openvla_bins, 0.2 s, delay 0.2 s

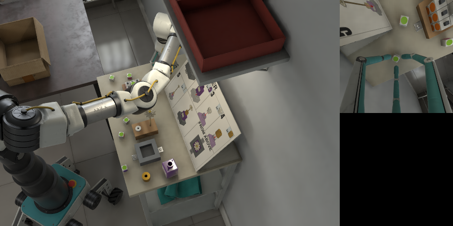R -21 -208 1658, 1 49 87, -77 -56 32, 36, tips 0 -24 199, 21 12 199, -21 12 200. Camera 1389, -1 -49 -87

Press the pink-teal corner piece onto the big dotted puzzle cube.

127 128 128 128 128 128 52 128 128 128 128 128 128 128 128 128
